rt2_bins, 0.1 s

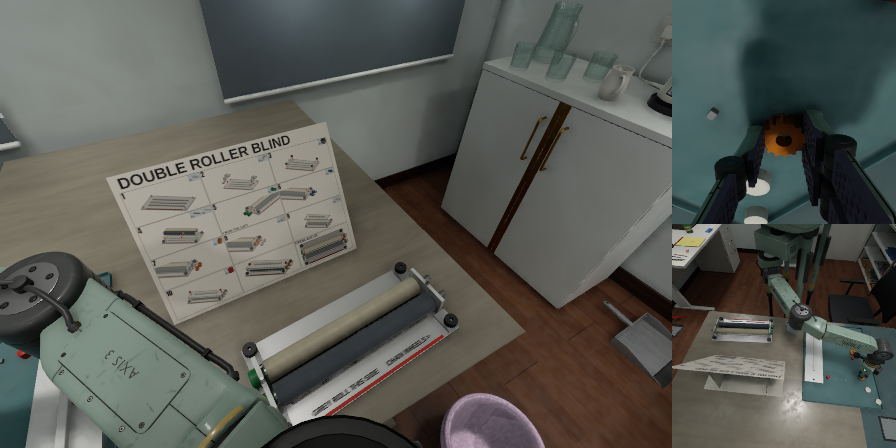R 362 729 779, 9 26 -96, -95 31 0, 29. Base. Head 2 45. Camera 238 3 1344, 71 2 -70, 3 -100 0

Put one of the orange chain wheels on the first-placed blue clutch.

0 128 126 137 129 130 126 255 128 128 128 128 128
